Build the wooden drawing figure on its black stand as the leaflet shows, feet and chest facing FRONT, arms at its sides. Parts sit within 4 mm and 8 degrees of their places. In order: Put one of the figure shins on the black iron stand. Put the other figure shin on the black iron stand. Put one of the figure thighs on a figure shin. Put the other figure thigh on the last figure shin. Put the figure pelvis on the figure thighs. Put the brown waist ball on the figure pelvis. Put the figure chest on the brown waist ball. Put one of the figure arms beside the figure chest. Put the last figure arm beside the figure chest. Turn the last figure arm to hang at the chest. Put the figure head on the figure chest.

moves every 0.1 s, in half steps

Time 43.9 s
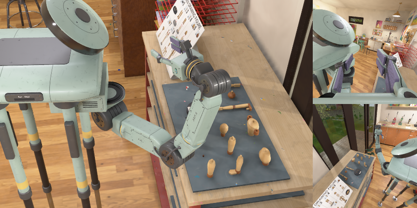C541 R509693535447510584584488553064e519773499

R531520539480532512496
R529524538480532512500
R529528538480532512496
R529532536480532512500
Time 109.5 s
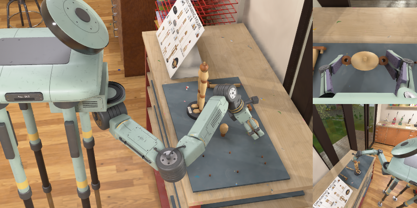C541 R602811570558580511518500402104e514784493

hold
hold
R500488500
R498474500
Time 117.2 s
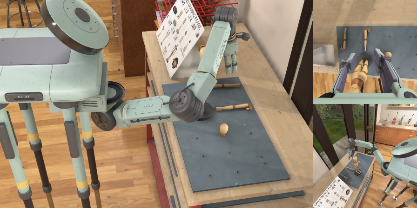C541 R575759601515598514519511402046e528746526

R534598511500498516486
R532604513500500514500
R528608514500500512500e520548502
R524612514500500512500e514538500
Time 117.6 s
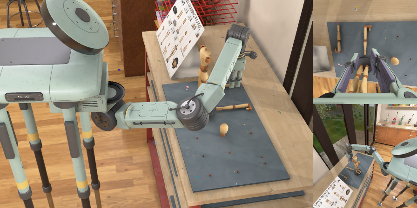C541 R582781604504599514518513403032e533756527

R522606514500500510500
R520596512500500506500
R516578510500500504500
R510552506
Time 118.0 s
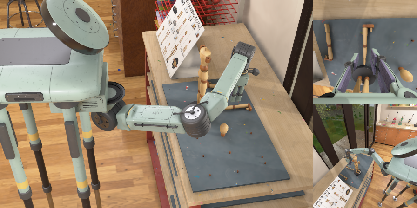C541 R586801607498599513518514403032e536765528

R506528504
R502510502
hold
hold
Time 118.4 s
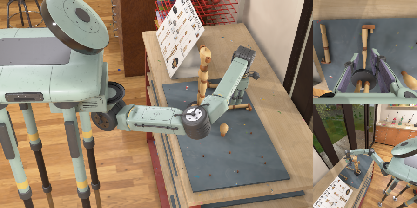C541 R586805607498599513518514403032e537767528

hold
hold
R498512502
R498526504502500502500
R498544506
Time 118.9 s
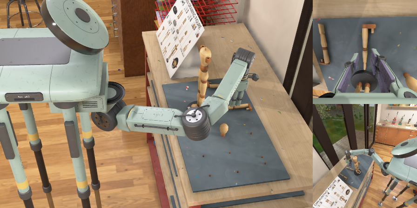C541 R586808608497599514518515403032e537768527

R498554508
R498548508
R498532504
R500516502
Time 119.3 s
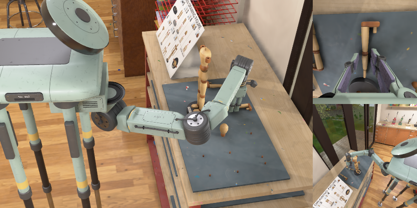C541 R586817609497599514518515403032e538772527

hold
hold
R500498500500500500475
hold
hold
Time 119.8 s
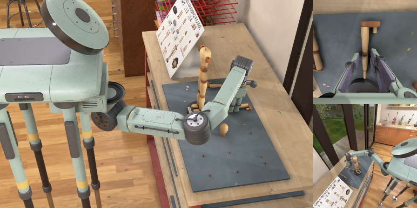C541 R586817609497599514518515403027e538773527

hold
hold
hold
hold
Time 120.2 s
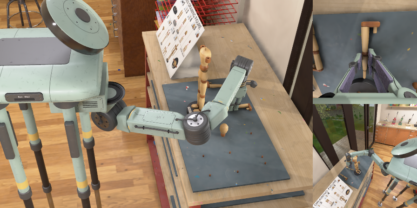C541 R586817609497599514518515403016e538773527

hold
R500488500
R498476498
R492462490
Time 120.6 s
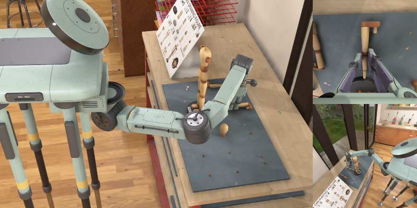C541 R586815609497599514518515403016e538772527

R482454476
R465450453
R451452433
R441458421
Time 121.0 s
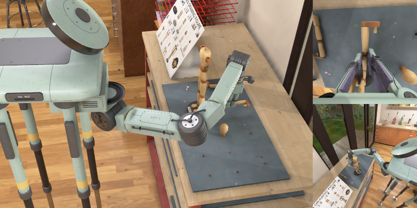C541 R579805600498599514518515403016e532767518

R437466417
R435472415e437482423
R435474415e427472425
R433478413
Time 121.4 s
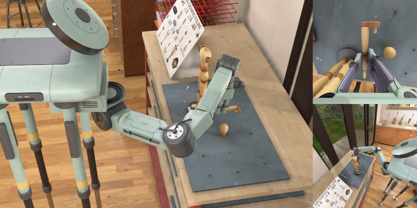C541 R566798583498599514518515403016e519763502

R431482411
R433484411
R433486411e401482438
R431490411e393482442
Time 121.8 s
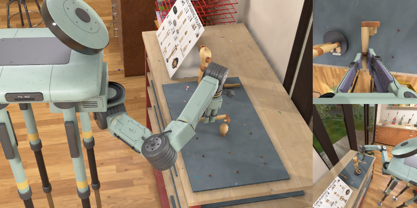C541 R552795564498599514518515403016e501762487

R433494413e397498448
R437496419e395492458
R445498427e400490468
R459498445
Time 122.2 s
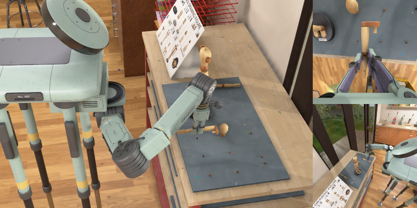C541 R539794547498599514518515403016e479760478

R475500466
R488500484
hold
hold
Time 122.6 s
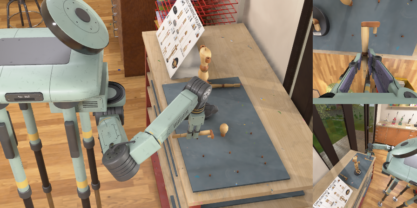C541 R535793543497599514518515403016e473761476

hold
hold
B499502500
B497506500
B495511500
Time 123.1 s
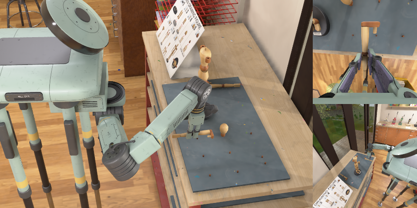C541 R535794543497599514518515403016e473761477

B493515500
B492519500
B490523500
B488528500
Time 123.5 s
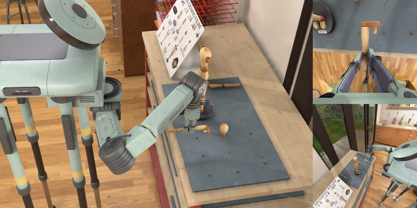C541 R531794551497599514518515403016e469761485

B487531500
B485534500
B484537500
B483540500
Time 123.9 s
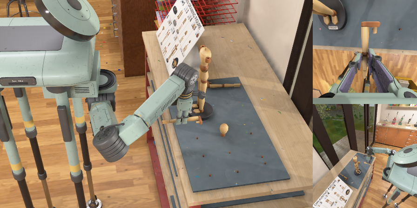C541 R524794565497599514518515403016e463761499

B483541500
B482543500
B481544500
B480544500
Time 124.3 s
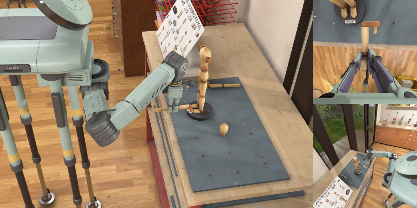C541 R516793582497599514518515403016e454761516

B480545500
B480546500
B481546500
B481545500
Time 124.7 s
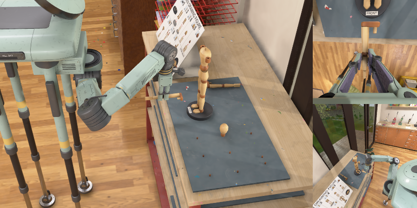C541 R507793601497599514518515403016e445761535

B482542500
B482540500
B484537500
B485535500
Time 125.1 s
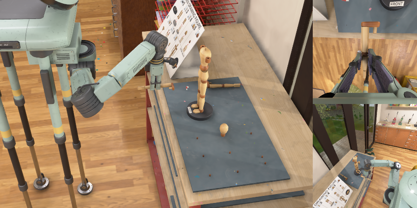C541 R498793618497599514518514403016e437761551

B487532500
B488528500
B489525500
B491521500
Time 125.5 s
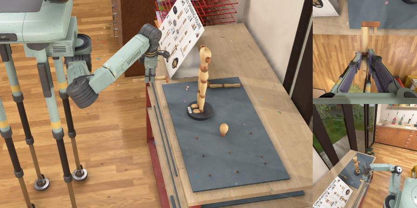C541 R493793630497599514518514403016e431761563

B493517500
B495512500
B497508500
hold
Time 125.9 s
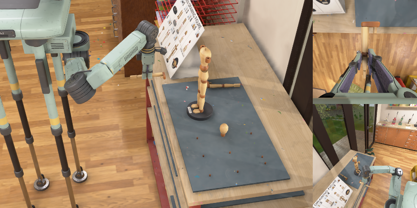C541 R490793635497599514518514403016e428761569

hold
hold
hold
hold
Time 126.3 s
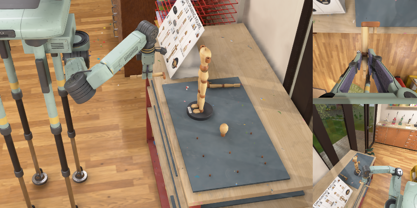C541 R490793635497599514518515403016e428761569

R504496500500500496500
R510490496502500490500
R520482494504500482500
R530476492504500474500
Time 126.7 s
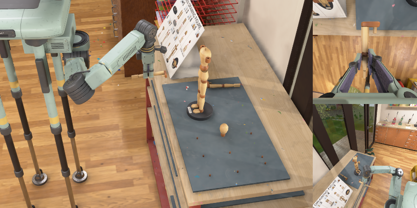C541 R492791635504599516519515403016e427762569

R538470493507500466500
R540468491507500464500
R540464491507500462500
R542464491507500460500
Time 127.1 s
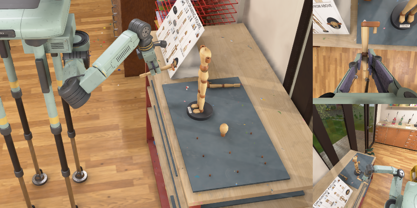C541 R500785633528594520522514403016e422766567

R542464491507500462500
R542464489507500462500
R542464489507500462500
R540466489507500462500
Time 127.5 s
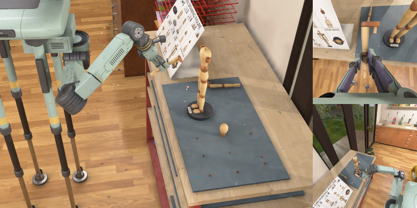C541 R509777631552582524526512404016e419773565

R540464491507500460500
R542464491509500460500
R542464491509500462500
R540464489507500462500
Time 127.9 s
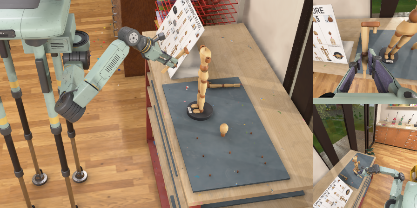C541 R518770629572563528529509405016e417783564

R540464489507500460500
R540464489507500460500
R542464489507500462500
R540468491507500462500
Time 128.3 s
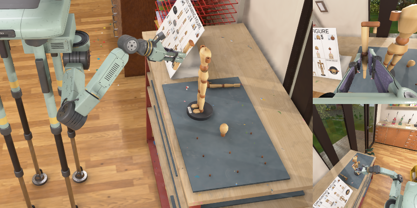C541 R526762626586540531531505405016e418794564

R540468489507500460500
R540472487507500462500
R540478483507500464500
R540484483507500466500
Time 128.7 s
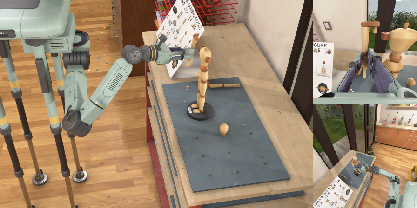C541 R535756623594514532532501405016e421808567

R536494483504500476500
R530502482504502486500
R524508484502502492500
R518510490
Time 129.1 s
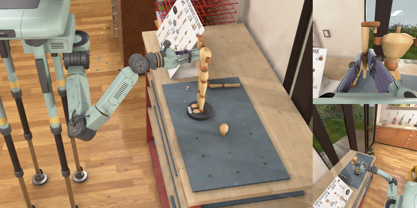C541 R542756620595501532532500405016e424817570

R512506494
hold
hold
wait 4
R498500498
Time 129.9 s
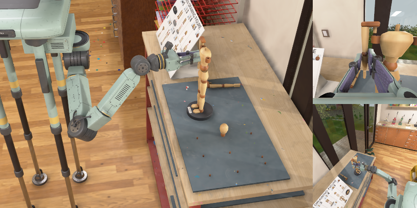C541 R543757619595500532532499405016e425817570

R498502496
R498502496
R500502498
R500504498
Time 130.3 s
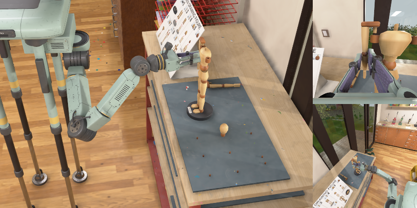C541 R543757619595500532532499405016e424818570

R500506500
R500510500
R500510500
R500506500
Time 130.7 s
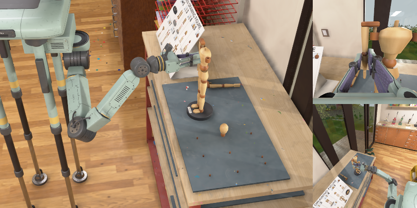C541 R543759618595500532532499405016e424819571

hold
hold
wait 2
R500506500
R500510500
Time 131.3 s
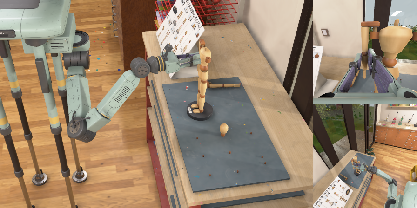C541 R543759619595500532532499405016e424819571

R500512500
R500508500
R500504500
hold
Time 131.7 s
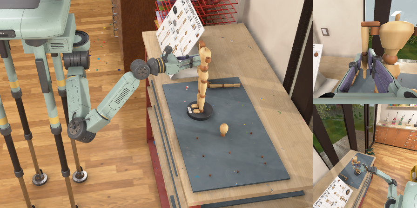C541 R543761619595500532532499405016e423821572

hold
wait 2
R500500500500500500515
hold
hold
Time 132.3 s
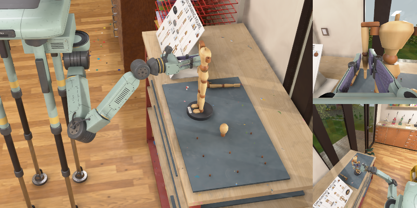C541 R543761619595500532532499405023e423821572

hold
hold
hold
R492500498
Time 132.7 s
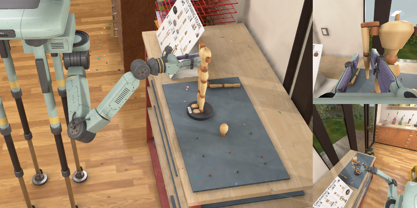C541 R543761619595500532532499405032e423821572

R480500494
R468500489496498500500
R458502489492496500500
R462504495484492500500
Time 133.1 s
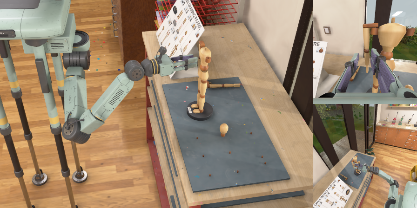C541 R536762617594501533533496406032e417822571

R474506508474486500500
R486508522468482501500
R492510528466480501500
R495510532464480501500
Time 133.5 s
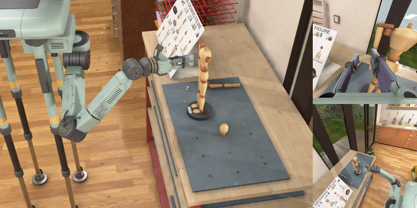C541 R533763621589511544545475414032e414817569

R499512534464480499500
R503512532464480501500
R506510530466480501500
R507510532466480501500
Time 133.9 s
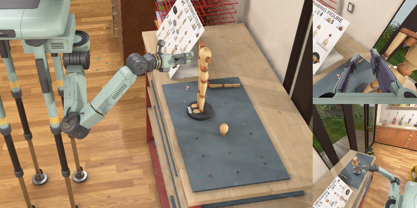C541 R533766628582523552556455431032e419810567

R509510532466480503500
R510510530464480503500
R510510528464480503500
R512510526466478503500
